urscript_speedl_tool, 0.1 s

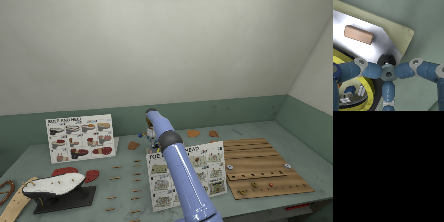R -90 713 658, 0 100 -1, -2 1 100, 19, tips 0 -18 132, 15 9 132, -15 9 132. Base. Camera 807, 0 56 83, 100 0 0

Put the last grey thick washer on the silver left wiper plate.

speedl(in_tool([-0.012, -0.003, 0.011, 0.00, 0.00, 0.00]), a=5)
rq_move(247)
set_thumb([0.000, 0.000, 0.000])
set_index([0.000, 0.000, 0.000])
set_middle([0.000, 0.000, 0.000])
set_base([0.000, 0.000, 0.00])
